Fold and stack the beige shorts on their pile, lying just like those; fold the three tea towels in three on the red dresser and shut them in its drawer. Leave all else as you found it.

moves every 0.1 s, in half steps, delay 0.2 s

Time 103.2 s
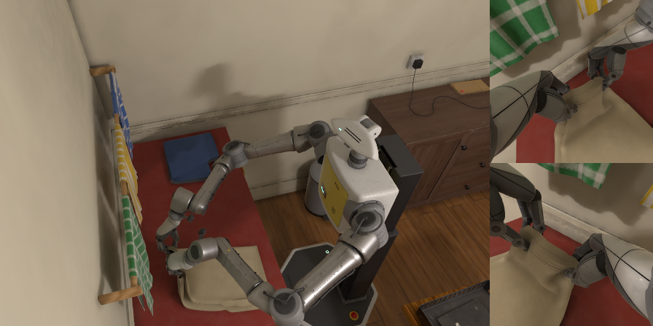C547 R424859458519594471411504456000t519550631i524566636m506562635r489558631e489817556 L435850435501598519600497508000t519448631i528436637m506438635r489445631e530797370

R543460516503506503500t503529484 L530482504503498503500t503473484
R544464515503506503500t503529484 L531480505503498503500t503473484
R544468515503504503500t503529484i496475489 L533480504504500501500t503473484
R541472512503502503500t503529484r500499500 L531480505504500501500t503473484
R533478509503502503500t503529484m499487494 L526484505t503473484
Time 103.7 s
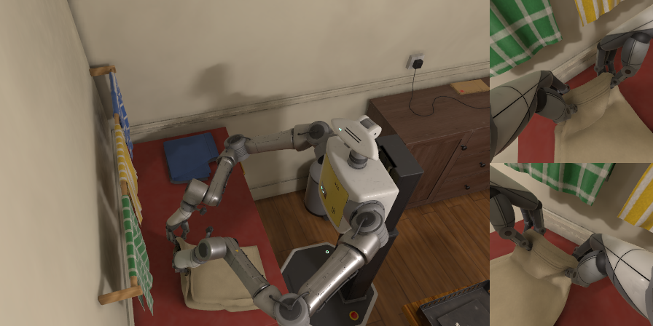C547 R434849462512595473408501461000t519550631i526565636m507563636r489557631e491817565 L441846436499598522600499510000t519448631i528436637m506438635r489445631e534797366

R524484507t503529484i493477490 L520486505t503473484
R517488505t503529484 L514490503500500500500t503473484
R511492503501500499500t503529484 L510494501t503473484
Rt503529484i491480491 Lt503473484
Rt503529483m499486494 Lt503473484
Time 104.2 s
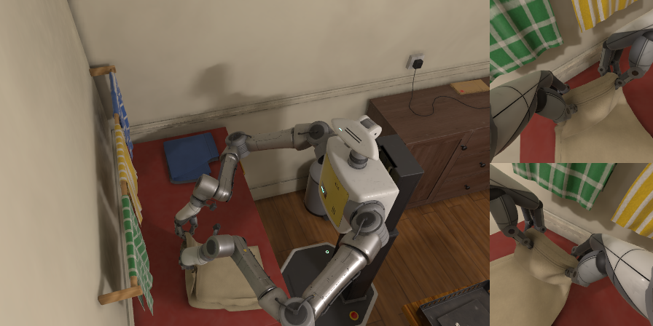C547 R441844465510596474407499463000t519551632i531561635m507563636r489556631e492817569 L447843437498597524600500510000t519448631i528436637m506438635r489445631e537796363

Rt503529483r500499500 Lt503473484
Rt503529484i491479491 Lt503473484
Rt503529483 Lt503473484
Rt503529483 Lt503473484
R500498500t503529483i496474489 Lt503473484
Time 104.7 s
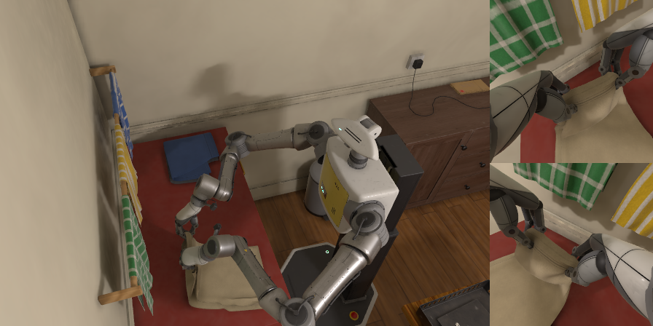C547 R442844465510596474407500463000t519551632i527564636m506562636r489556631e491817569 L448843437498597524600500510000t519448631i528436637m506438635r489445631e537796362

Rt503530483 Lt503473484
Rt503530483 Lt503473484
Rt503530483 Lt503473484
Rt503530483m500487494 Lt503473484
Rt503530483 Lt503473484
R507494501500502503500t503530483 L506494503t503473484
R511492503t504530483r499499500 L511492503500500503500t503473484
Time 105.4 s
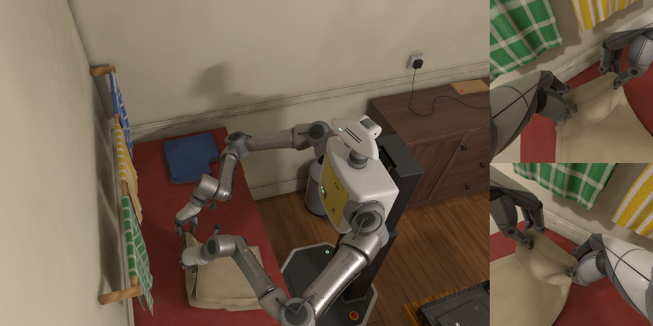C547 R441844464510596474407500463000t519551632i527564636m506561636r489555631e491817569 L448843437498597524600500510000t519448631i528436637m506438635r489445631e537796363

R518488504500502503500t504530483e502496507 L518486504t503473484
R526482505499502504500t504530483r500499500e502496510 L524484504500500506500t503473484
R535478506497502506500t504530483e505502513 L530480506500498506500t503473484
R543478508497502506500t504530483e506506511 L538480506500498506500t503473484
R547478506497504506500t504530483e506508511 L543478508499500507500t503473484
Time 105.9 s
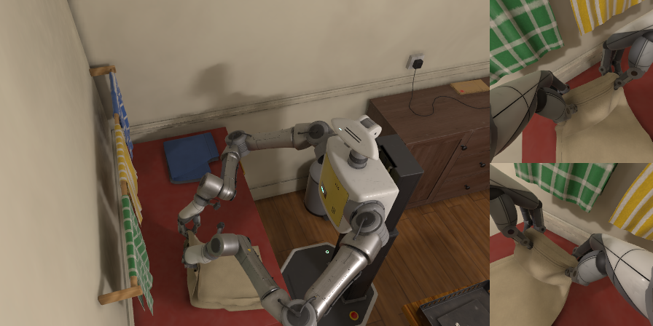C547 R445842465507596474407497464000t519551632i527564637m506561636r488555631e492816570 L451840437495597524599502510000t519448631i528436637m506438635r489445631e539795361

R551482507499504507500t504530482e507510510 L547482509500500508500t503474484
R551486507499504507500t504530482e509512508 L550486509500500508500t503474484
R550488509497504509500t504530482e509512508 L550490509499500507500t503474484
R550494509496504507500t504530482 L547494509499500507500t503474485
R550496509497504506500t504530483 L547500509500500508500t503474485
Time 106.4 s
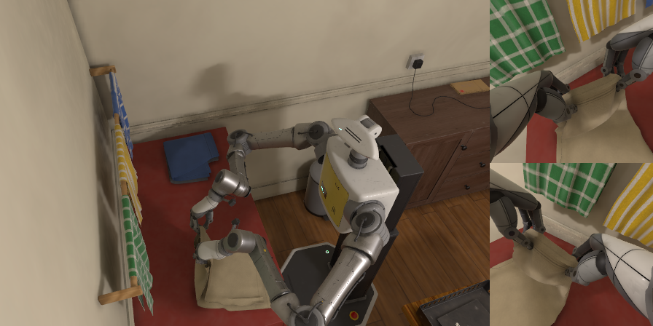C547 R457837467500596471406490468000t519551632i527564637m506562636r489554631e494819574 L461836439488596523599510511000t519448631i528436637m506438635r489445631e545796356

R551502507499504507500t504530483 L548504510500500508500t503474485e520514488
R550510506499504507500t504530482 L550510509499500507500t503474485
R550514506499504507500t504530482 L550514509499498507500t503474485
R550520509499504507500t504530482 L550520509499498507500t503474485
R550524509497504509500t504530482 L548524510499500507500t503474485
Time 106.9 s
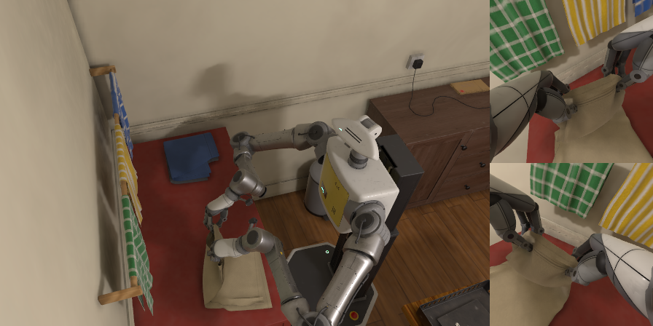C547 R469837469491595469406482472000t519551632i527564637m506562636r489554631e497825575 L474836441480595523598518511000t519448631i528436637m506438635r489445631e550800353

R550528509497504509500t504530482 L548528510500500508500t503474485
R548530507499504507500t503530482e524534504 L550530509500500508500t503474485
R548530507499504507500t503530482e524532504 L548532507499500507500t503474485
R545530508497504509500t503530483e528536502 L547530509500500508500t503474485
R545530508497504506500t503530483e528538502 L544530509500500508500t503474485
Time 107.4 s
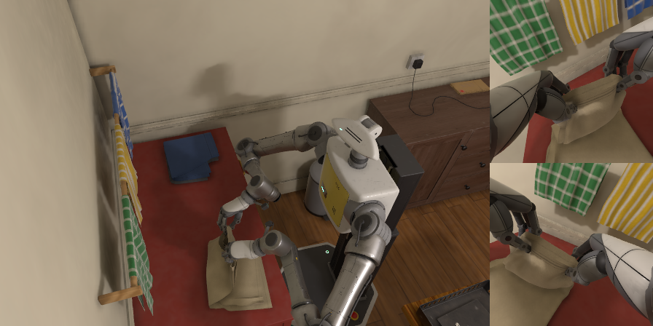C547 R482844471483593467406474477000t519551632i527564637m506562636r489554631e504835576 L486843443472594522596526512000t519448631i528436637m506438635r489445631e557811352

R535524506499502504500t503530483 L534524508t503474485
R526516505499502504500t503530483 L524516509499500504500t503474485e516534507
R521514504t504530483 L522510524500504506500t503474485e545608540
R521512504499500501500t504530482 L522510515500502503500t503474485e599692587
R528516505499502504500t504530482 L527518498500498503500t503474485e647722638
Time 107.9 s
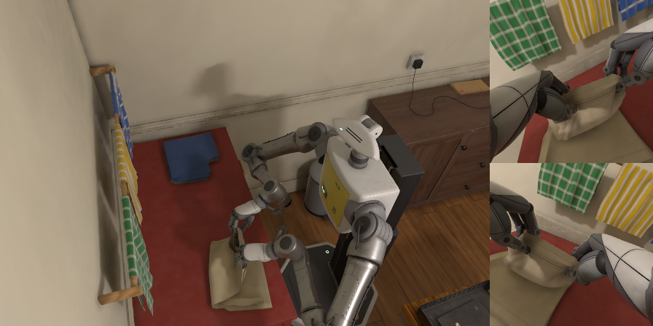C547 R491850472476591466407468480000t519551632i528564637m506562636r489554631e510843576 L496850445466592521594532513000t519448631i528436637m506438635r489445631e563822353

R537524508t504530482 L538528495500496506500t503474485e666698676
R543530508499502504500t504530483 L542534499497496509500t503474485e649636660
R541532509497504506500t504530483 L541534503497496509500t503474485e615566597
R538532506499504507500t504530483 L541534506499498507500t503474485
R538534503500502506500t504530483 L541536506500498506500t503474485
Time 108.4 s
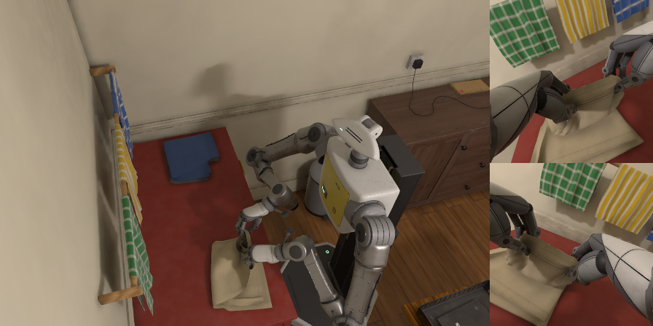C547 R499856474473590465408465482000t519551632i528564637m506562636r489554631e517849577 L504855446463590522593535512000t519447631i528436637m506438635r489445631e597869387

R540536505499502504500t504530483e533522506 L538538506499498507500t503474485
R540536508497502506500t504530483e533520509 L538538509499500507500t503474485
R537534508499502504500t504530483e531520508 L537534508500500506500t503474485
R534532505499502504500t504530483e531518505 L534532508500500506500t503474485
R527528504t504530483e526514505 L528530505t503474485
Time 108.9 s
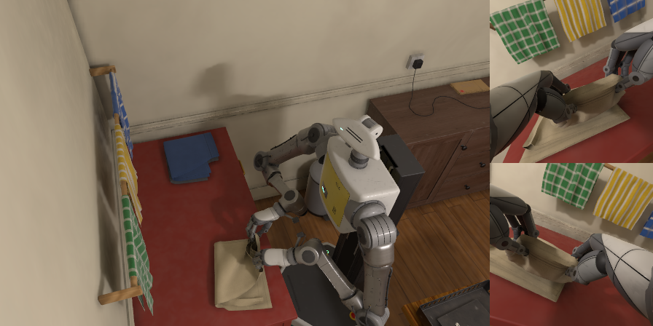C547 R509866475466587464410459485000t519552632i528564637m506562636r489554631e526856578 L514865448457588520590541513000t519447631i528436637m506438635r489445631e620871394

R521524504499502501500t504530482e518510504 L523524502500500503500t503474485
R516516504499502501500t504530482 L516518501500500503500t503474485
R511510503t504530482 L511510503t503474485
R507506501t503530482 L506504503t503474485
Rt503530482 Lt503474485
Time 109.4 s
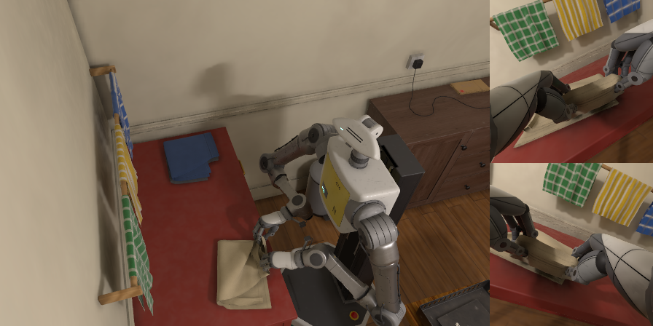C547 R516873477463586464411456488000t519552632i528564637m506562637r489554631e532860579 L520872449454587520589544513000t519447630i528436637m506438635r489445631e634869396

Rt503530483 Lt503474485
Rt503530483 Lt503474485
Rt503530483 L503500500t503474485
Rt502524487i494478491m500488494r500501500 Lt502479489i493523491m500510496r500499500
Rt500507496i496488495m500495496r500506500 Lt499496498i495512495m501504498r500495500
Rt498489501i497498498m500501498r500509500 L501498501t497512503i497502498m501499499r500491500
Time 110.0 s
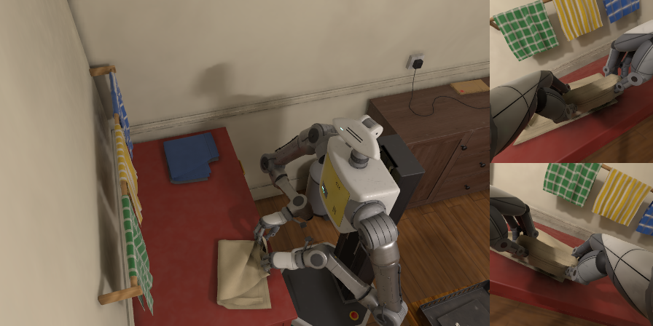C547 R516874477463586464411456488000t519552632i528564637m506562637r489554631e533860580 L521873449454587520589544513000t519447630i528436637m506438635r489445631e635869396

Rt497485502i498500499m500502499r500509500 Lt497516504i498500499m501497500r500491500
Rt497485502i498501499m500502499r500506500 Lt497517504i498500499
Rt498489502m500502500 Lt498511502
Rt499497501m500501500 Lt500502500i500499500
Ri500502500m500501500r500502500 Lt500498499
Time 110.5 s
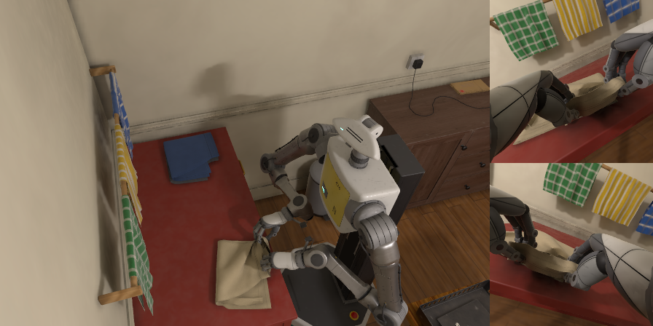C547 R516874477463586464411456488010t516538634i525564635m506564635r489564631e533860580 L521873449454587520589544513010t516462634i525436636m507436635r489435631e635869396

R503498500499500501500t500500499i500503500m500503500r500503500 L501498501501500501500t500500499i501497500m500497500r500497500
R504496501t500501499i500501500m500501500r500501500 L503498500t500499500i500499500m500499500r500499500
R506496503499498504500t500498499i500503500m500504500r500503500 L506498500500502503500t500503500i500496500m500497500r500497500
R506496503499496504500t500499500i500501500m500501500r500502500 L507496501502502504500t500501500i500499500m500499500r500499500
R506498503497496503500t499495500i500505500m500505500r500505500 L507496501502502504500t499504500i500496500m500496500r500496500
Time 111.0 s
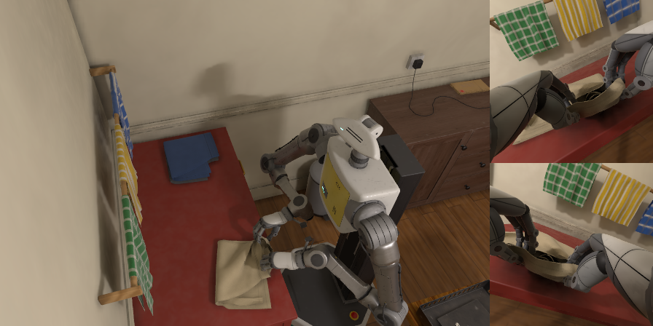C547 R517873477463585464411456488017t516534634i525567635m506567635r489567631e533861580 L521873449454586521589544514016t516466634i525434635m507433636r489433631e636869396

R506498503t500498500i500502500m500501500r500502500 L507496501t500499500i500499500m500499500r500499500
R509496503499498501500t499496500i500505500m500504500r500504500 L509498503500502503500t500503500i500496500m500497500r500497500
R510496504497498503500t500499500i500501500m500501500r500501500 L510496504t500499500i500499500m500500499r500500499
R511496505497496503500t499496500i500504500m500505500r500504500 L514496503503502503500t499504500i500496500m500497500r500497500
R516496507t500499500i500501500m500501500r500501500 L517496502503502503500t500501500i500501500m500499500r500499500
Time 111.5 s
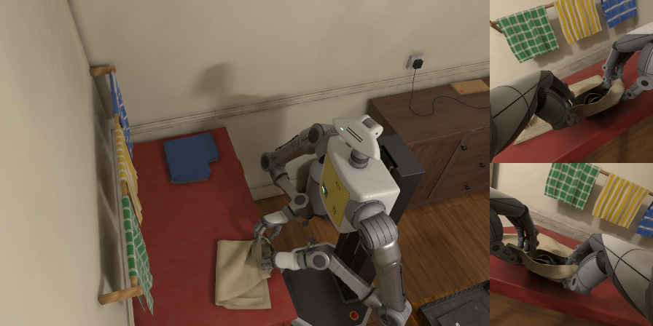C547 R518873477462584461413454486024t515530634i525571635m506571635r489571631e534860582 L523872450452585522588547512021t516468634i525431635m507431636r489430631e639868396

R520494508499498501500t499496500i500504500m500504500r500504500e502498507 L518492501502502504500t499504500i500497500m500496500r500496500
R520492508497498503500t499494500i500506500m500506500r500506500 L521490501500502503500t499506500i500494500m500494500r500494500
R517486511497496503500t499492500i500508500m500508500r500508500 L521488501500502503500t499509500i500490500m500491500r500491500
R519484512499496501500 L521484501500502503500i500492500m500492500r500492500
R513486510 L517486500501502501500t499505500
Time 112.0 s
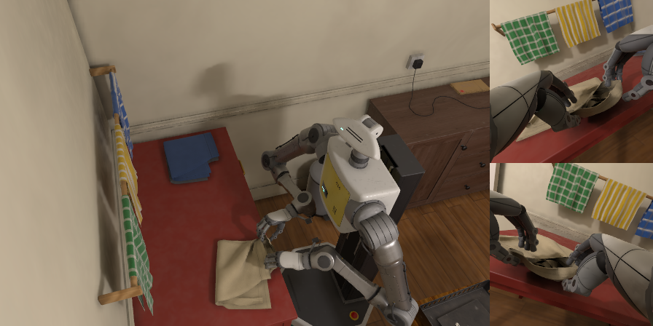C547 R522871479461582459414451485034t514526634i525576635m506576635r489577631e535859584 L527871450450583524587549511030t515473635i525427635m507426635r488426631e645865396

hold
hold
hold
hold
hold
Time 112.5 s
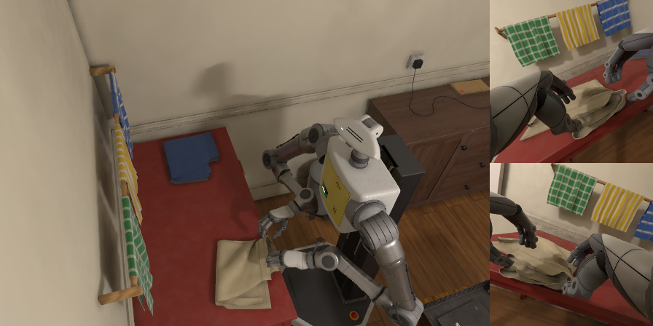C547 R524869480461582457415451484046t514520634i525582635m506582635r489582631e536859586 L530869450449583525586550510046t513480635i525419635m507418635r488418631e648864395

hold
R501496501 L501498501
R501486501e497486500 L501486501e497486494
R501470501e497468500 L500468500e497468494
R503456500e499458499 L500456500e499456499
R503450500e500458497 L501452501e499456499
R503452500e501458499 L503452500e499458499
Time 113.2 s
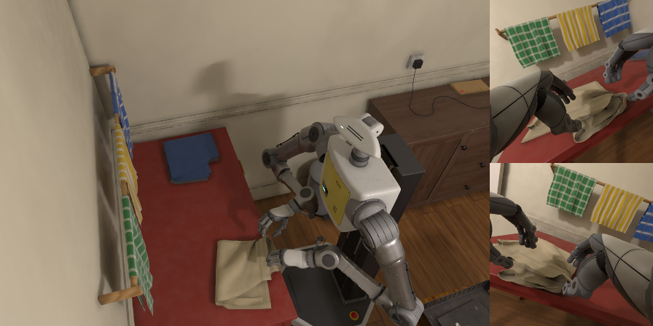C547 R524866481461582457415451484046t514520634i525582635m506582635r489582631e535856586 L529865450449583525586550510046t513480635i525419635m507418635r488418631e647861394

R500462500e500458503 L503462500e503458500
R500478500e500470503 L501478501e504470501
Le501488501
hold
hold
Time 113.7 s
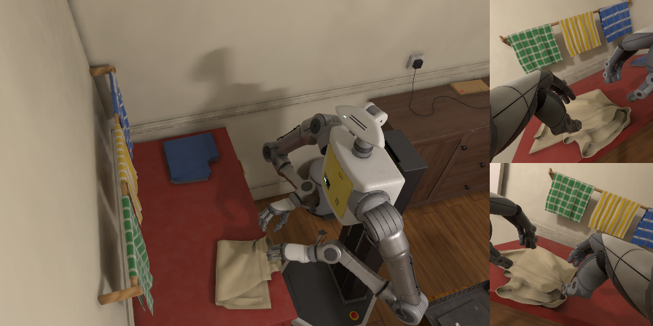C547 R524855480461582457415451484046t514520634i525582635m506582635r489582631e535845586 L530855450449583525586550510046t513480635i525419635m507418635r488418631e647850394

hold
L503498500t500499500i500501500m500501500r500501500
L501500496499500501500i500499500
L498504493i500501500
L497510489497498500500
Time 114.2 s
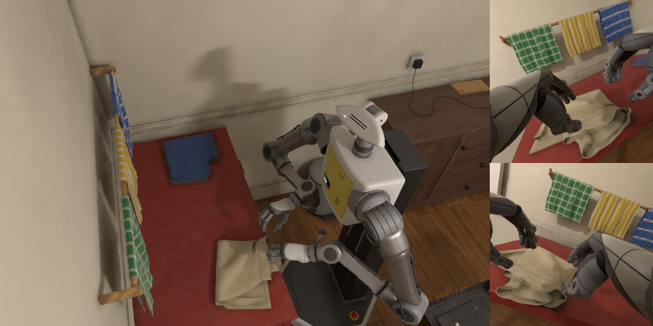C547 R524855480461582457415451484046t514520634i525582635m506582635r489582631e535845586 L529855450449583525586550510045t514480635i525419635m507419635r488418631e647850394

L494516483494498500500t500498500i500502500m500501500r500501500
L492522479492498500500r500502500
L492526476490498499500t500498500i500502500m500501500r500501500
L491530478490498499500t500496499r500502500
L491532480490498499500t501492499i500504500m500502500r500502500
